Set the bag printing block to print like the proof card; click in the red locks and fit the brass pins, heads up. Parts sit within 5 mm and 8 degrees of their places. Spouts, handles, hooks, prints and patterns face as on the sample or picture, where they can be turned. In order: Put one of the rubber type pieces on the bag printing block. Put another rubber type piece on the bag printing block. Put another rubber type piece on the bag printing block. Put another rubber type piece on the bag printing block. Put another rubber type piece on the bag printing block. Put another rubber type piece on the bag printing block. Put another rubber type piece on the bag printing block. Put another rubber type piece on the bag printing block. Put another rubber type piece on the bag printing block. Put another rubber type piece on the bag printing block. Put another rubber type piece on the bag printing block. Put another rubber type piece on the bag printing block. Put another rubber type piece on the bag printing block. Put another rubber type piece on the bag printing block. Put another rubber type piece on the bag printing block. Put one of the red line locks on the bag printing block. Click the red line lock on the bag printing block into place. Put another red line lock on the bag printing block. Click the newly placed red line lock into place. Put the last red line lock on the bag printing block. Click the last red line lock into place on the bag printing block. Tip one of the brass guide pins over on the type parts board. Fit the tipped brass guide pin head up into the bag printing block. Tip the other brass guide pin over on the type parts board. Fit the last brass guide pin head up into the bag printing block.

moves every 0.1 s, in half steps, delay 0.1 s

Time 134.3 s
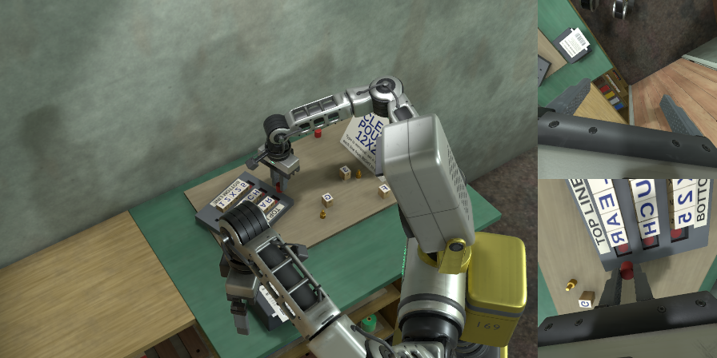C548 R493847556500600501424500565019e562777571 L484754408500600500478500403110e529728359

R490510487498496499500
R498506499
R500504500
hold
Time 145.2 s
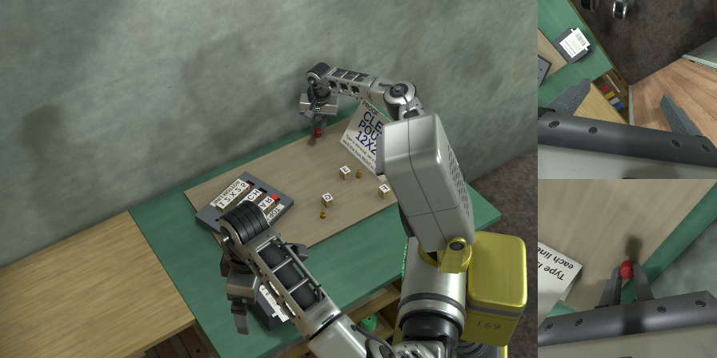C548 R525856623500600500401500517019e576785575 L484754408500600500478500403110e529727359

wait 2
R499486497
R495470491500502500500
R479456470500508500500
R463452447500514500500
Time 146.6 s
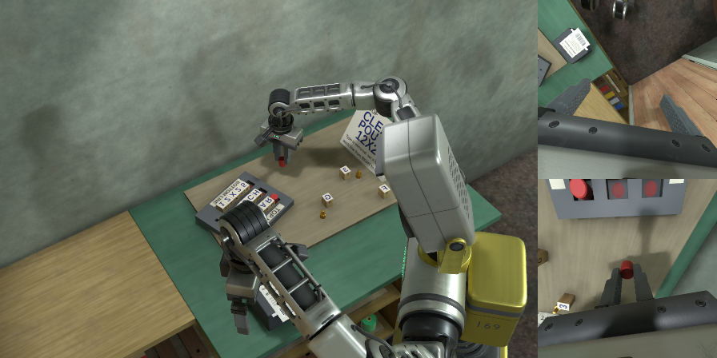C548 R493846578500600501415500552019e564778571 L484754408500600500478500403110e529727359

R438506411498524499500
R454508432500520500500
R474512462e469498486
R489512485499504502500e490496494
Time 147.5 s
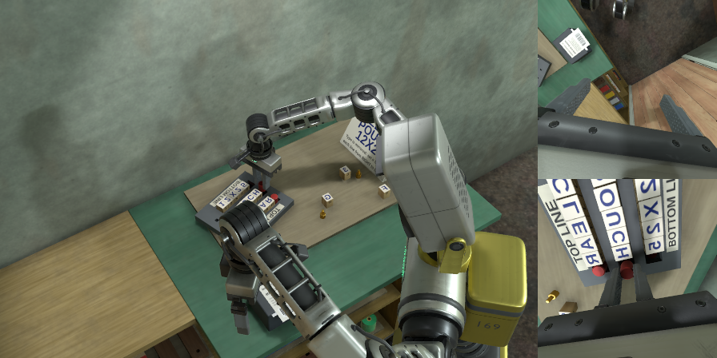C548 R483849563500600500423500564019e553778567 L484754408500600500478500403110e529727359

R496510494
R498512499
R500516500
R500516500
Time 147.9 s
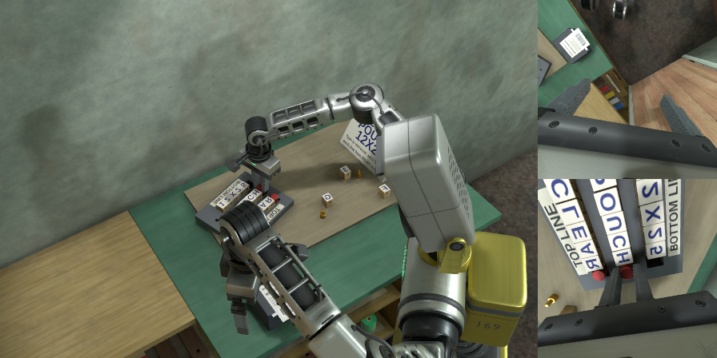C548 R482851562500600500423500564019e552779566 L484754408500600500478500403110e529727359

R500512500
R500508500
hold
hold
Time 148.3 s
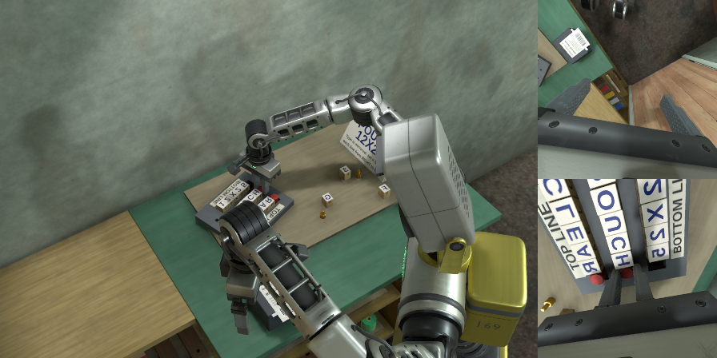C548 R482853562500600500423500564019e552780566 L484754408500600500478500403110e529727359

hold
R500500500
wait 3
R500500500500500500510
R500500500500500500507
hold
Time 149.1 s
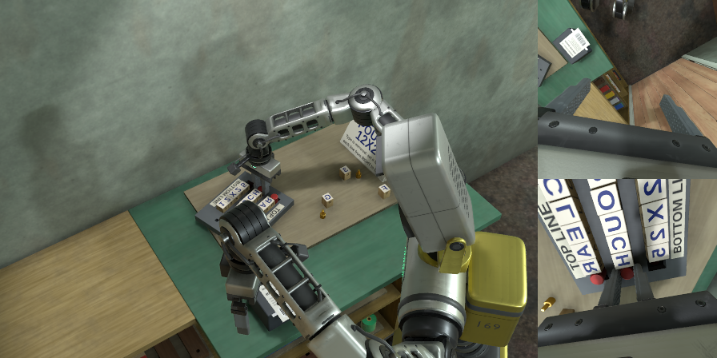C548 R482853562500600500423500563029e552780566 L484754408500600500478500403110e529727359

hold
hold
hold
R500492500
R501484503
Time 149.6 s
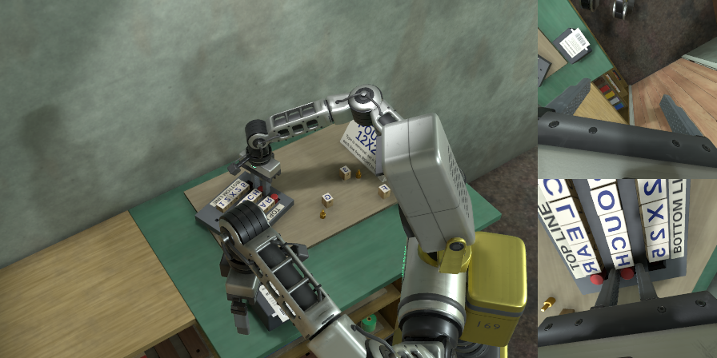C548 R482853562500600500423500563026e552779566 L484754408500600500478500403110e529727359

R501480503
R502484501
hold
R500498500
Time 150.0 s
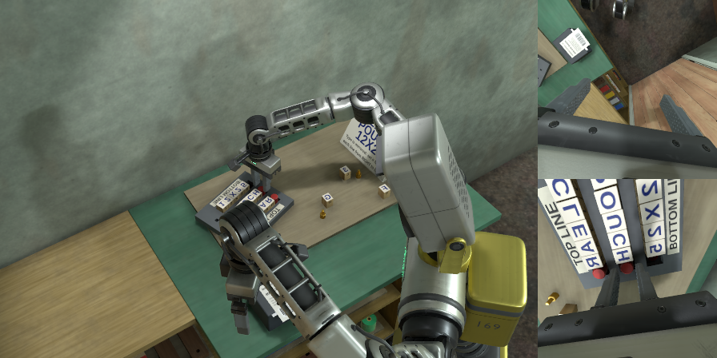C548 R482849562500600500423500563026e553778566 L484754408500600500478500403110e529727359

R500500500500500500474
hold
hold
hold
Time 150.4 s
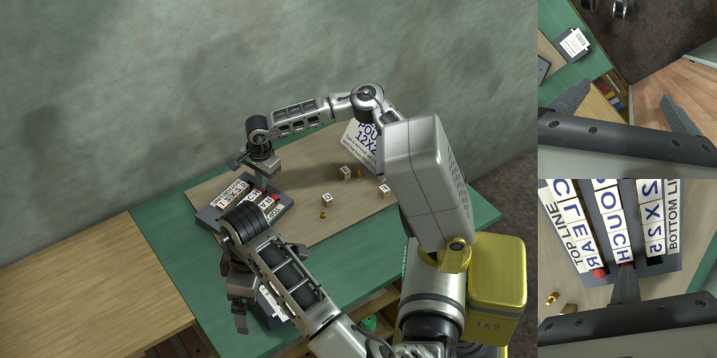C548 R482849562500600500423500563000e553778566 L484754408500600500478500403110e529727359

hold
R500504500
R500508500
hold
hold
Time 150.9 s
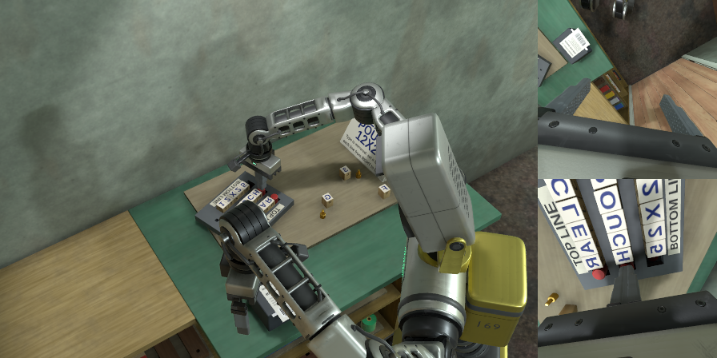C548 R482850562500600500423500564000e553779566 L484754408500600500478500403110e529727359

hold
R500504500
R500508500
R500512500
R500514500
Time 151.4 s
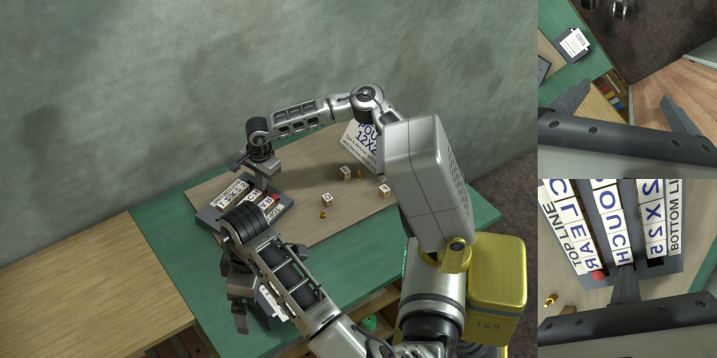C548 R482851562500600500423500564000e552779566 L484754408500600500478500403110e529727359

R500518500
R500522500
R500526500
R500530500
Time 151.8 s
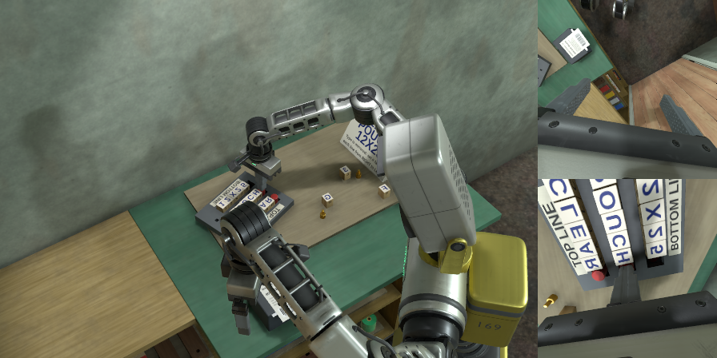C548 R482851562499600500423499564000e552779566 L485754408500600500478500403110e529727359

R500532500
R500534500
hold
hold
R500508500
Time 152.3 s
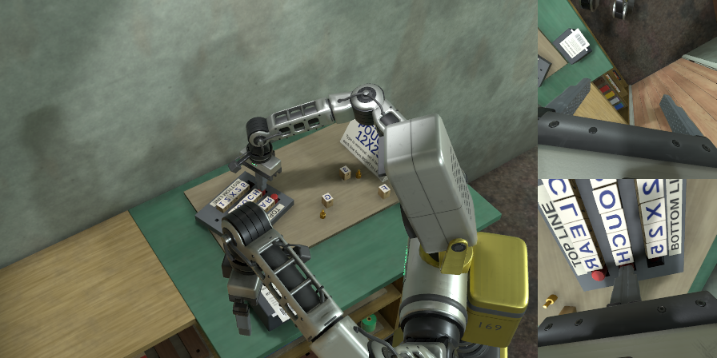C548 R482851562499600500423499564000e552779566 L485754407500600500478500403110e529727359

R500488500
R500482500
hold
R500496500
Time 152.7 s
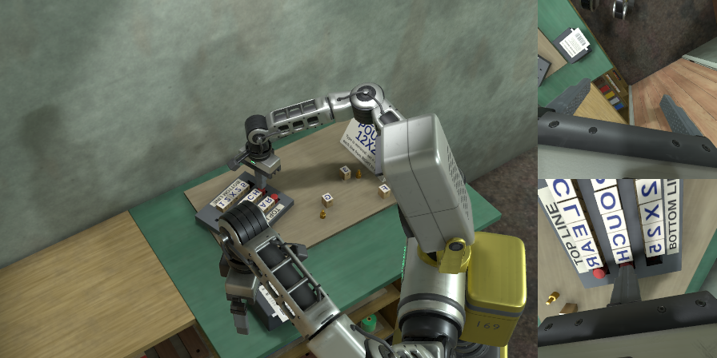C548 R482849562500600500423500563000e553778567 L484754408500600500478500403110e529727359

hold
R500500500500500500531
R510496497
R525494497
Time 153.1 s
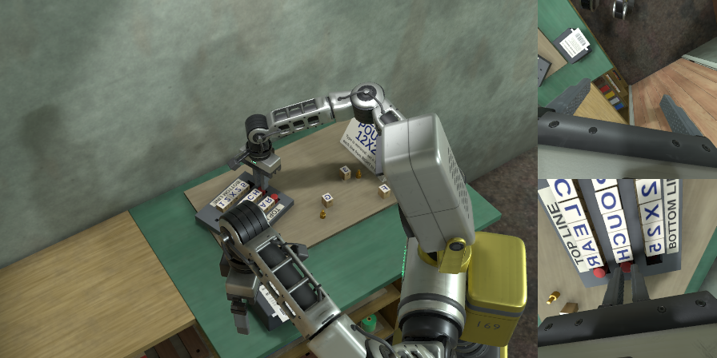C548 R482849562500600500423500563028e553778567 L484754408500600500478500403110e529727359

R557496497500504500500
R590498495500510500500
R615500492500516500500
R627500490500520500500
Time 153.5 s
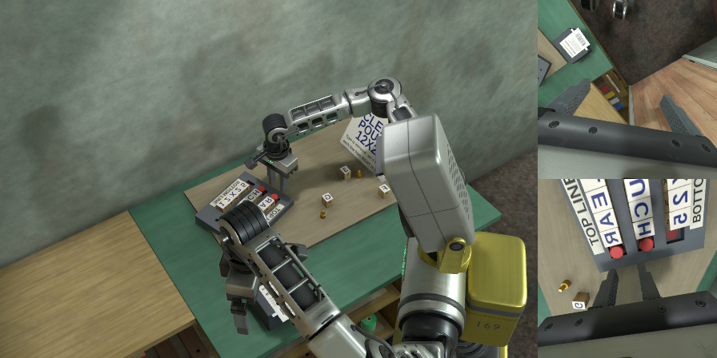C548 R497848561499600500426499567031e564778571 L484754408500600500478500403110e529727359

R631500489499522497500
R631500489499522497500
R632502492500522500500
R633502495500522500500
